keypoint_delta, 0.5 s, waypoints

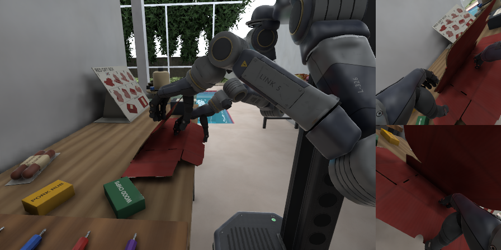R 8 273 684, -23 97 2, -97 -23 11, 96, tips 14 -10 122, 21 105 124, 4 109 125, -13 107 122, -28 104 102. L -46 155 504, -21 97 13, 82 25 -51, 56, tips 15 -11 125, 21 -81 125, 4 -83 125, -12 -83 122, -27 -85 109. Base. Camera 1064, 0 32 95, 100 1 0

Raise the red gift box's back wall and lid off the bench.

R499517498497497501512505499t505503501i500500500m502487502r500500500l500500500 L497501494499498502506502499t500500500i501500500m500501500r500500500l500499500 B500500500
